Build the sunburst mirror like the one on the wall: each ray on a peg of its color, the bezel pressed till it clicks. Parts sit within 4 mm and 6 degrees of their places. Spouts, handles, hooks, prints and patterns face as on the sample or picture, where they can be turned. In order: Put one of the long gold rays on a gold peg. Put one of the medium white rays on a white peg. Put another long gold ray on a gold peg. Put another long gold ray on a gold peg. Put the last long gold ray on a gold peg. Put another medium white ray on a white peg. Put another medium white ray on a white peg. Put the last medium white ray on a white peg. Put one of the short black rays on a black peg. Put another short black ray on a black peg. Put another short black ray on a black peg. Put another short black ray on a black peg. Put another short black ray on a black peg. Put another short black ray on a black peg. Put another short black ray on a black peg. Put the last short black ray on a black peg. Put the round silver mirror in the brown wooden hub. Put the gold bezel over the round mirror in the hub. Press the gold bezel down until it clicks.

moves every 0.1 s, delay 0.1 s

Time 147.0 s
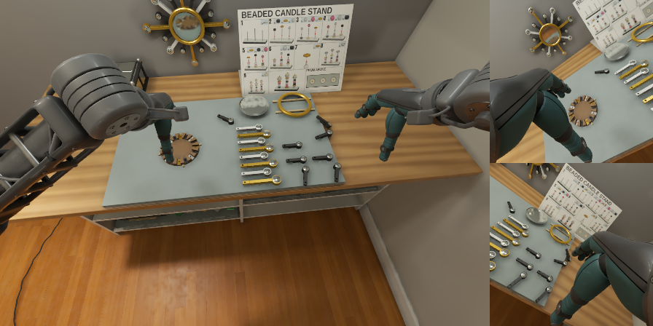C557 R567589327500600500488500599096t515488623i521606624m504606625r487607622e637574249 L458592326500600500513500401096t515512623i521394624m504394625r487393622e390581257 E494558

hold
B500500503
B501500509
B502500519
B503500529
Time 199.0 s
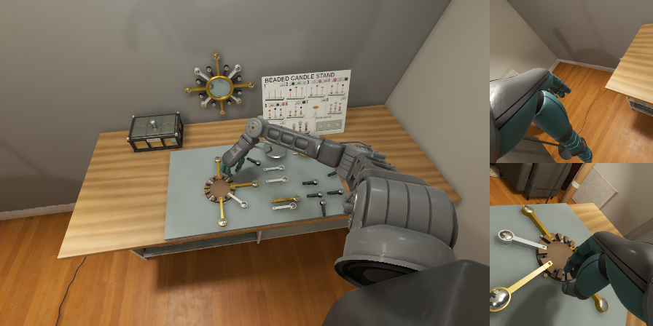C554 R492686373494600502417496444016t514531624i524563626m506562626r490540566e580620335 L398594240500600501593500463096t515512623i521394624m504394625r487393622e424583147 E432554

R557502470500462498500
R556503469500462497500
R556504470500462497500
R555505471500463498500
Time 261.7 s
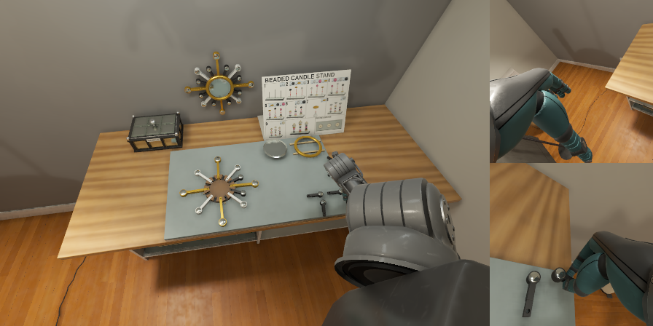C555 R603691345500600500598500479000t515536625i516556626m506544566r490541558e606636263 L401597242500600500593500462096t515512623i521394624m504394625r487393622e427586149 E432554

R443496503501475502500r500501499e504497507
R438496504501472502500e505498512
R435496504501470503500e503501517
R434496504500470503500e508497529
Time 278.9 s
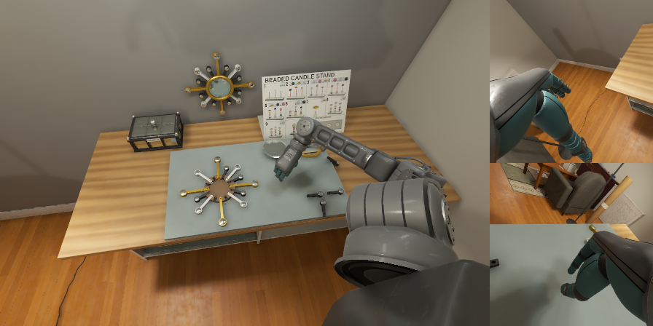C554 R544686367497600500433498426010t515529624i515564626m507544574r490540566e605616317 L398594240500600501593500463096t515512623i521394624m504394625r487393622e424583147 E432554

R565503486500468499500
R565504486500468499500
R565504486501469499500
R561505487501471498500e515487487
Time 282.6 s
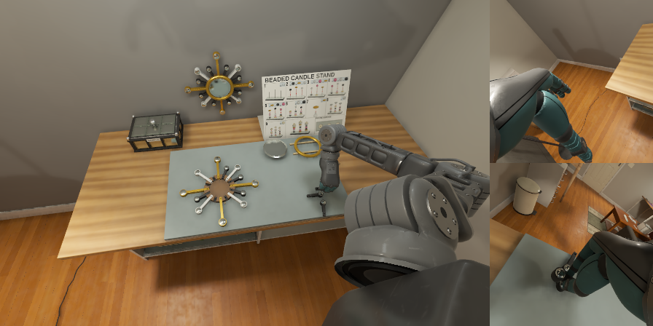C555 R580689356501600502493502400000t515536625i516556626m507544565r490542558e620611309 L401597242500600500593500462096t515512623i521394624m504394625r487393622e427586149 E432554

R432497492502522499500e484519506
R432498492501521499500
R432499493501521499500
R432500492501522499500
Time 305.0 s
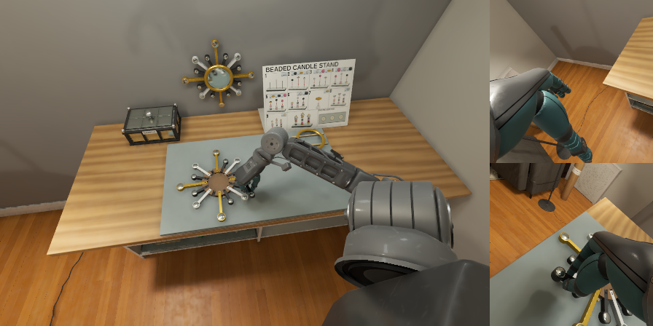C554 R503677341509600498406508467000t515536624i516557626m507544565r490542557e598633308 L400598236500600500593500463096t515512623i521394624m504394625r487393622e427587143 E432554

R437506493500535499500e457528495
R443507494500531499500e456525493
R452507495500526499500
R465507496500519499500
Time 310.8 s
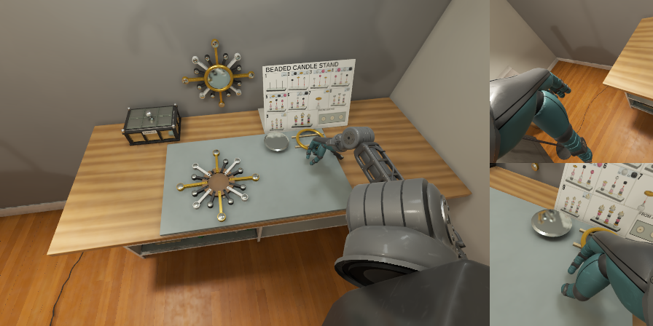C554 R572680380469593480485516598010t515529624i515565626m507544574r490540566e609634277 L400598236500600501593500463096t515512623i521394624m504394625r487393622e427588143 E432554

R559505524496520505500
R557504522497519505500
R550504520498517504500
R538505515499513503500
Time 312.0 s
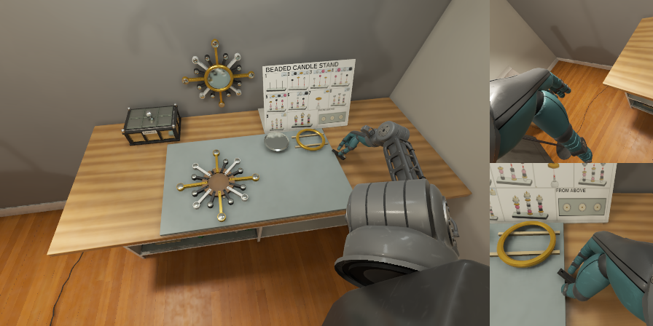C554 R605683394452587490520522595010t515529624i515565626m507544574r490540566e608634286 L400598236500600500593500463096t515512623i521394624m504394625r487393622e427588143 E432554

R501502500499507494500
R502503500498509492500
R502503500498509492500
R502503501498509492500
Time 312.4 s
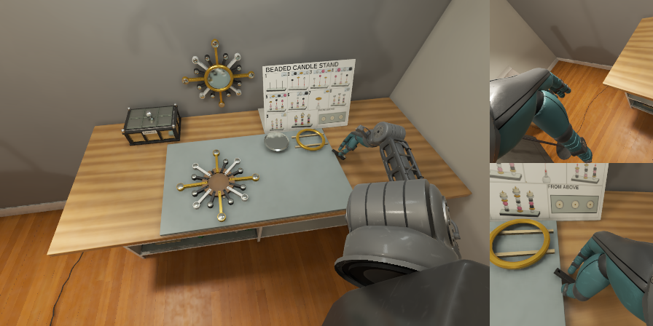C554 R606684394459591492532522592010t515529624i515565626m507544574r490540566e608634284 L400598236500600500593500463096t515512623i521394624m504394625r487393622e427587143 E432554

R502504501499509492500
R501507500499506495500
R500509500
R500508500
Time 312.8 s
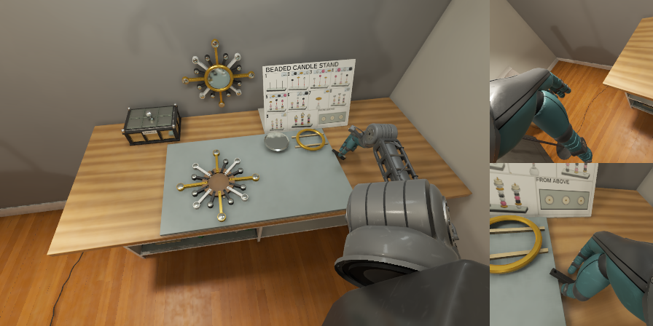C554 R607686394466594495543520588010t515529624i515565626m507544574r490540566e608634283 L400598236500600500593500463096t515512623i521394624m504394625r487393622e427588143 E432554

R500506500t500505500i500494500
hold
Rt500505500i500493500
R500500500t500505500i501493500
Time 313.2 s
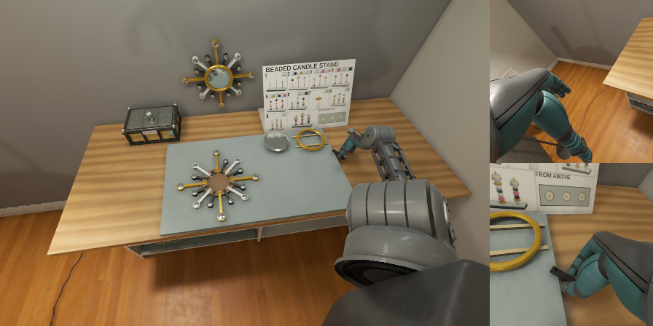C554 R607688394466594495542520588004t515533624i515560626m507544574r490540566e607635283 L400598236500600500593500463096t515512623i521394624m504394625r487393622e427588143 E432554

Rt500504500i501493500
Rt500501500i500496499
Rt501505498i501493497m500500499r500500499
Rt501508497i502491496m500500497r500500497
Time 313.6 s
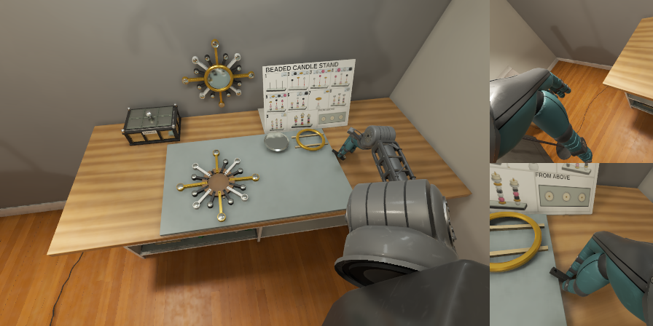C554 R607688394466594495542520588001t515534625i516555627m507544574r490540566e607635283 L400598236500600501593500463096t515512623i521394624m504394625r487393622e427587143 E432554

Ri501495497
R500496500m500500497r500500497
R500490500i501493497m500500497r500500497
R500483500
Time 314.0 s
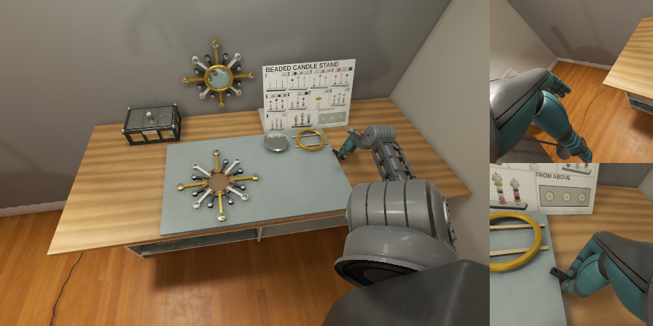C554 R607687394466594495542520588000t515535624i516556626m507544571r490540562e607635283 L400598236500600500593500463096t515512623i521394624m504394625r487393622e427587143 E432554

R499480500t501507498m500500497r500500497
R492484500500496499500
R482489498501490498500m500500497r500501498
R465493496502482497500
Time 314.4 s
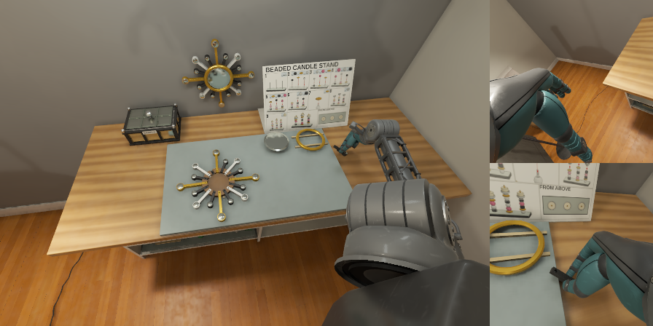C554 R605681394467594493539520590000t515535624i516556626m507544568r490540559e609634283 L400598236500600500593500463096t515512623i521394624m504394625r487393622e427587143 E432554

R451494494503475496500m500500497r500501499
R438495494503469495500
R432494493504465495500r499501499
R429495492506464496500
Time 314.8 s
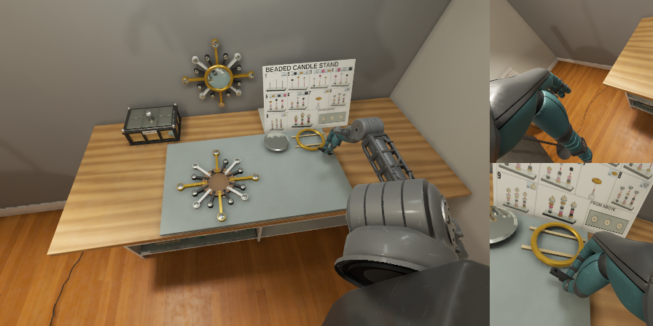C554 R584679391477597487506515599000t515535624i516556626m507544564r490541558e610633283 L400598236500600500593500463096t515512623i521394624m504394625r487393622e427587143 E432554

R429496490506463497500
R429497490506463497500
R430496491507464498500
R430497491508464499500
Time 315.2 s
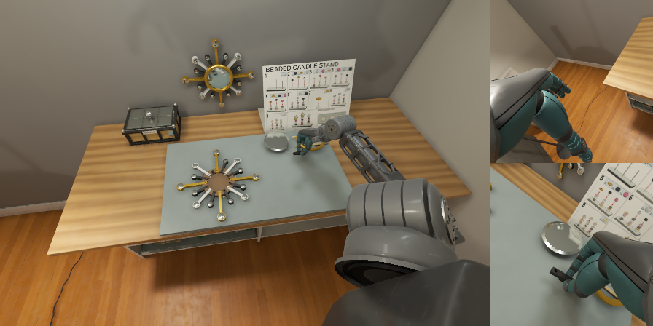C554 R556677387490599487456508590000t515535624i516556626m507544564r489542557e609632289 L400598236500600500593500463096t515512623i521394624m504394625r487393622e427587143 E432554

R430499490507464500500
R430500490507464501500
R431500490507464502500
R431501490507463503500
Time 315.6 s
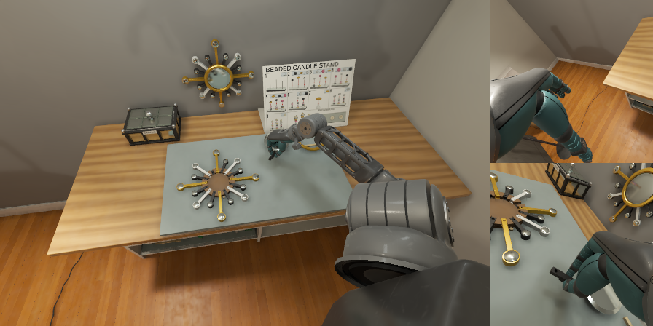C554 R528677383496600493418500557000t515535624i516556626m507544564r489542557e606631301 L400598236500600500593500463096t515512623i521394624m504394625r487393622e427587143 E432554

R431502491507463504500
R431503491506464505500
R431504490506464505500
R431505490505464506500
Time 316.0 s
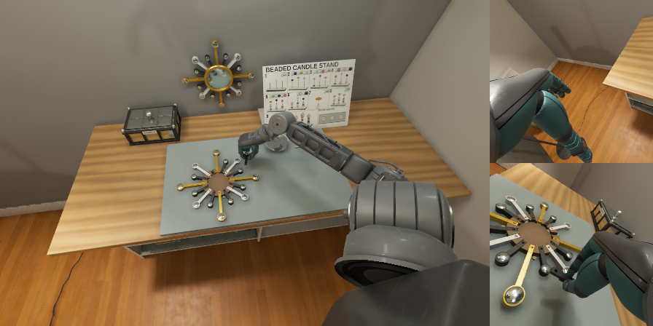C554 R500678380492600499401493509000t515535624i516556626m507544564r489542557e594630317 L400598236500600500593500463096t515512623i521394624m504394625r487393622e427587143 E432554

R433505491505464506500
R439505492504468506500
R448505493503473506500
R463505494502480504500
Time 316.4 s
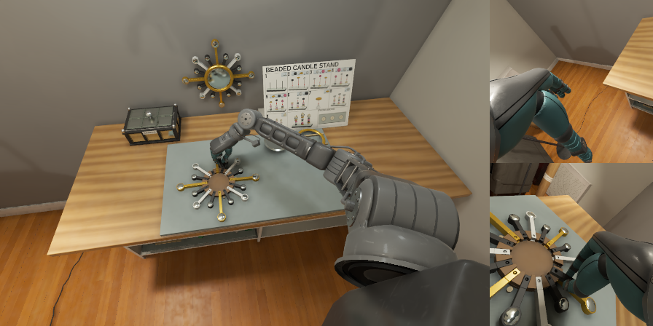C553 R473674383485599500408486464000t515535624i516556626m507544564r489542557e571624336 L397592243500600500593500462096t515512623i521394624m504394625r487393622e423581150 E432554

R476505496501487503500
R489503499
R497502500500498501500
hold
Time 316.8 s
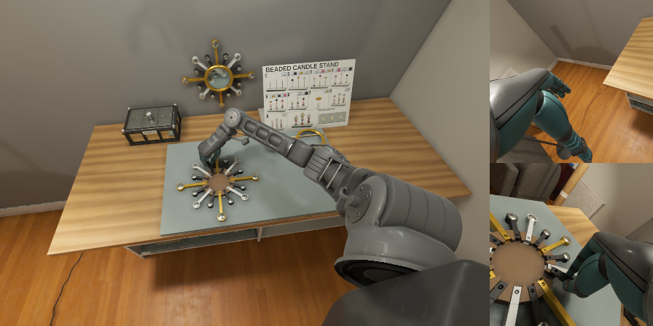C553 R464676382481598498415483449000t515535624i516556626m507544564r489542557e557624339 L397592243500600500593500462096t515512623i521394624m504394625r487393622e423581150 E432554

hold
hold
R499504498503503499500
R498507497505505498500
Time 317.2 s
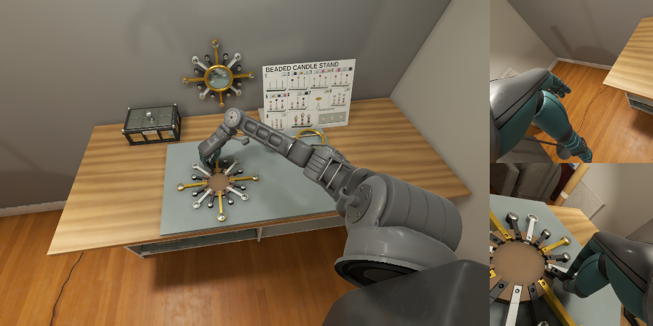C554 R466682375481598498416483448000t515535624i516556626m507544564r489542557e559631333 L400598236500600500593500463096t515512623i521394624m504394625r487393622e427588143 E432554

R499508497
R500506500
R501504502500501500500
R502502502500501499500
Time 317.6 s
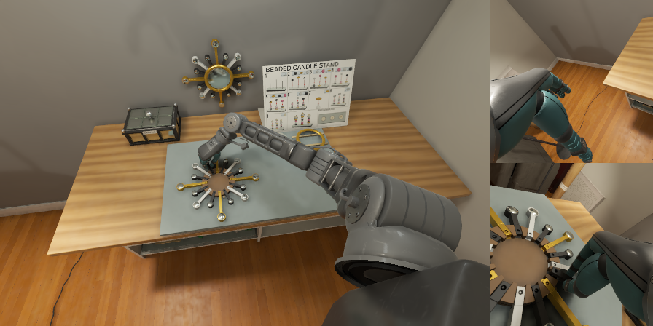C554 R465685375483599503414487451000t515535624i516556626m507544564r489542557e560632332 L400598236500600500593500463096t515512623i521394624m504394625r487393622e427588143 E432554

R501502500501501496500
R498503500502500493500
R496505499502500490500t502507498i501493498
R496506500501500489500t502506499i501495499
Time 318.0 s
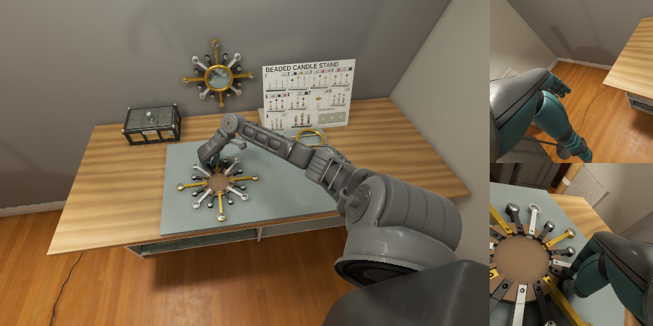C554 R465687375490599505413493452000t515535624i516556626m507544564r489542557e560631332 L400598236500600500593500463096t515512623i521394624m504394625r487393622e427587143 E432554

R498504500500500492500t500502500i500498500
Rt500499500i500501500
Rt500497499i500503499
Rt500496499i500504499
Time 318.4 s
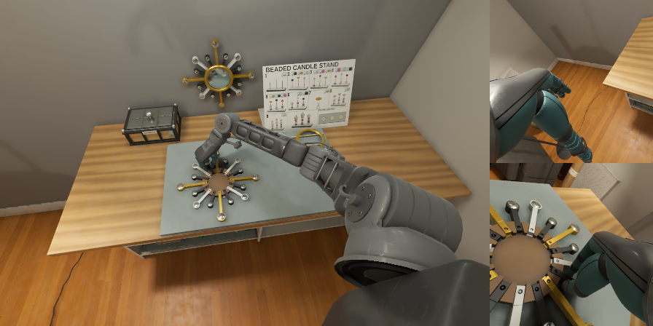C553 R464681382499600505412501453002t515534624i516557626m507544564r489542557e554623341 L397592243500600500593500462096t515512623i521394624m504394625r487393622e423581150 E432554

hold
Rt500499500i499504500m500500502r500499503
Rt500500501m500500504r500499505
Rr501498506
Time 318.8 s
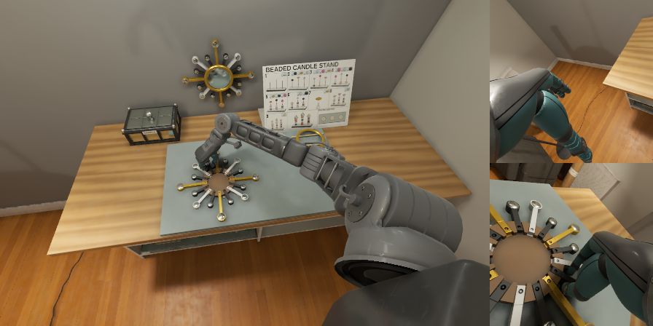C554 R465688375499600505412501452007t515531624i516562625m507544565r489541559e556629334 L400598236500600500593500463096t515512623i521394624m504394625r487393622e427588143 E432554

Rr501499505
Rm500500502r500500503
hold
Rm500500502
Rm500500502
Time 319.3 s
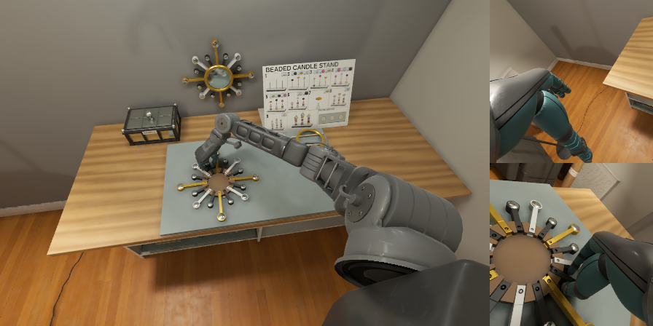C554 R465688375499600505412501452007t515531625i515563625m507544569r490540565e556629334 L400598236500600500593500463096t515512623i521394624m504394625r487393622e427588143 E432554

R500497500m499500502
R500492500m499500502
R500485500m500500502
R500481500m500500502r500500501
R504481502499502500500t500488500i499511500m500500502
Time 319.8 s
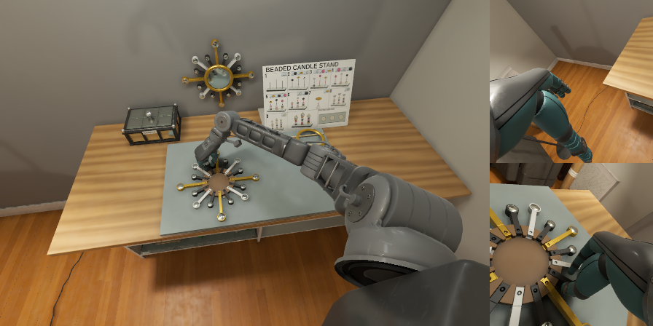C554 R465685375499600505412501452007t515531625i515563625m506544572r490540565e556629335 L400598236500600500593500463096t515512623i521394624m504394625r487393622e427588143 E432554

R510486505499506500500t500476500i499523500
R523491510499514500500t500467500i500533500
R536493516498522500500t500468498i500531498
R548494522498529500500i501519498
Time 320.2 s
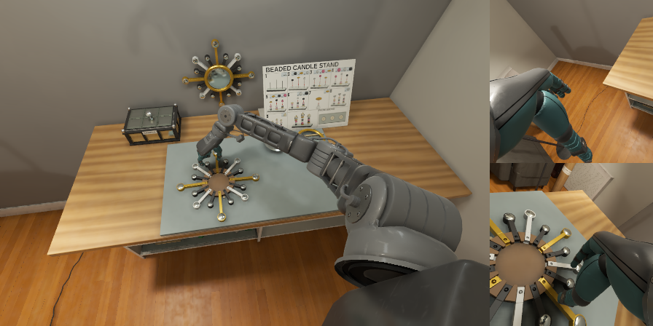C553 R468672384499600504408501461041t515509625i514587626m506544574r490540566e561621342 L397592243500600501593500462096t515512623i521394624m504394625r487393622e424581150 E432554

R555494526498533501500
R559495527498536501500
R560495527497536502500
R560497527498536502500
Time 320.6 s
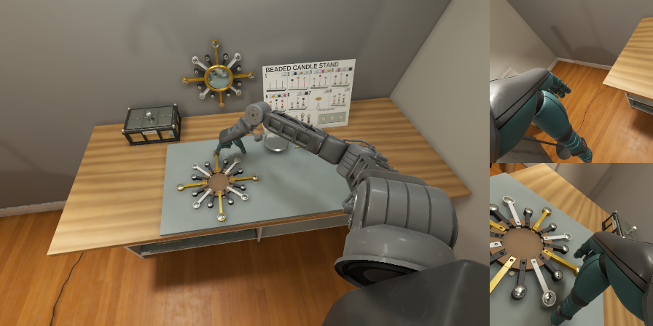C554 R490676386499600502400499503071t515488623i515604624m506544574r490540566e583625330 L400598236500600501593500463096t515512623i521394624m504394625r487393622e427588143 E432554

R560499527498537501500
R560500527498537501500
R559501527499536502500
R555502525499534502500
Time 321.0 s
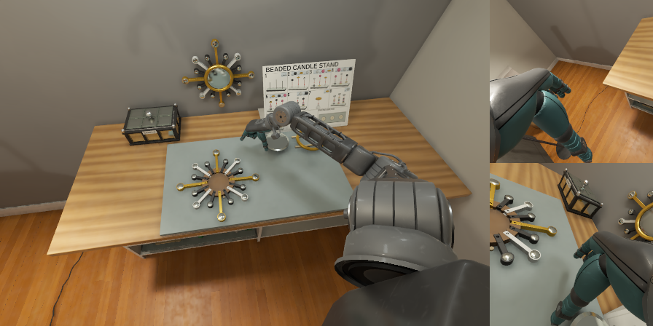C554 R514675397497600500415498552071t515488623i515604624m506544574r490540566e596627319 L400598236500600501593500463096t515512623i521394624m504394625r487393622e427587143 E432554

R549504521499530501500
R537505516500523501500
R525507511500516500500
R513506506500509500500
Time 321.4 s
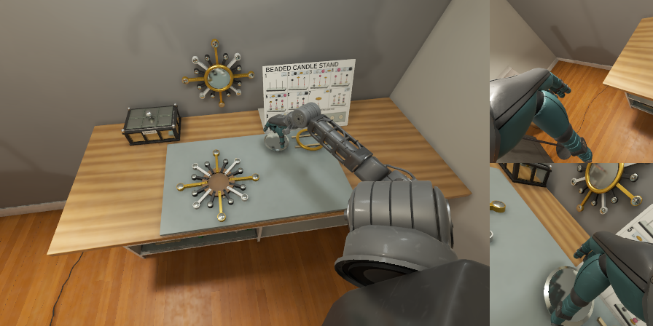C554 R534676406494600501443496582071t515488623i515604624m506544574r490540566e600630310 L400598236500600501593500463096t515512623i521394624m504394625r487393622e427588143 E432554

R505503503
hold
hold
hold
hold
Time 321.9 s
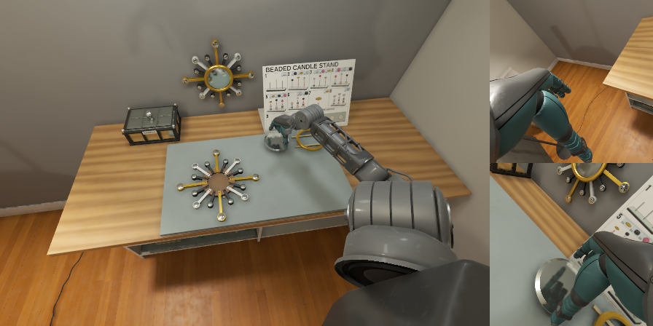C554 R538677408494600501450496587071t515488623i515604624m506544574r490540566e600631309 L400598236500600500593500463096t515512623i521394624m504394625r487393622e427588143 E432554

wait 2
Rt500497499i500505498m500501504r500500501
Rt501490496i502514494m499510522r500501513
Rt500483490i504523487m497542540r498519538
Rt499481487i505521486m498573531r497564545
Rt501486488i504514488m499569510r496583523
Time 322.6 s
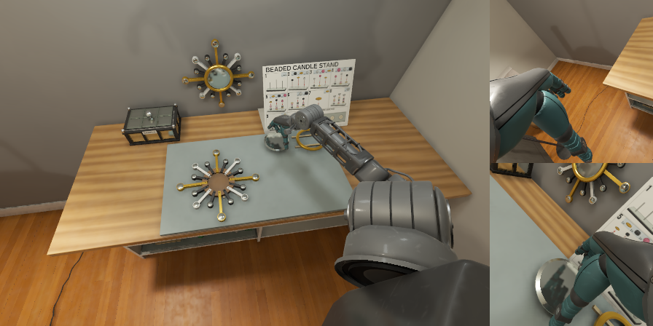C554 R537677407494600501450496587094t515477619i518616619m505556600r489543584e600631309 L400598236500600500593500463096t515512623i521394624m504394625r487393622e427588143 E432554

Rt500493493i502509491m500541495r500562500
Rt500497496i501502496m500519493
Rm500508496r501512494
Rt500503503i500492506m500497504r500500502
